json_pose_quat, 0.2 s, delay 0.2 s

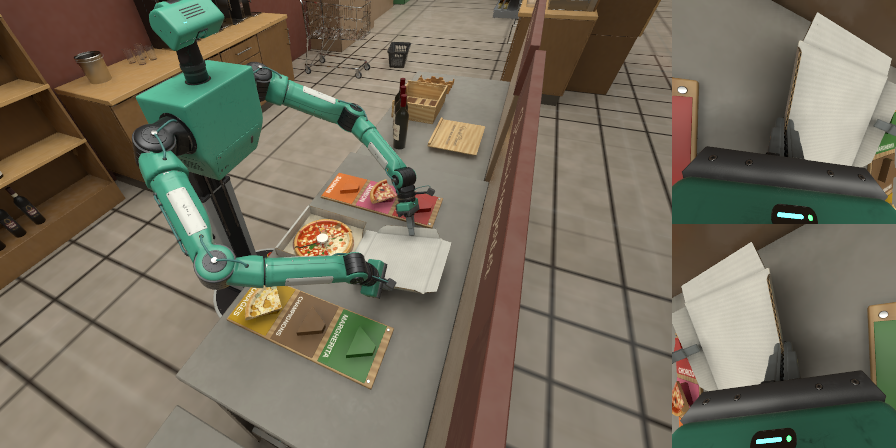R 769 -142 70, 39 44 -81, 11 -90 -43, 2. L 770 132 66, 38 -43 -82, -12 -90 41, 2. Base. Camera 916 -741 984, -34 62 -71, 90 43 -5
{"right": {"position": [0.769, -0.142, 0.070], "rotation": [0.228, -0.951, -0.010, -0.210], "gripper": 0.002}, "left": {"position": [0.770, 0.132, 0.066], "rotation": [0.221, 0.954, -0.018, 0.201], "gripper": 0.002}, "base": [0.000, 0.000, 0.000]}

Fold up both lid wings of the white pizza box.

{"right": {"position": [0.776, -0.133, 0.049], "rotation": [-0.005, -0.987, 0.003, -0.163], "gripper": 0.000}, "left": {"position": [0.778, 0.122, 0.048], "rotation": [-0.009, 0.988, -0.006, 0.156], "gripper": 0.000}}
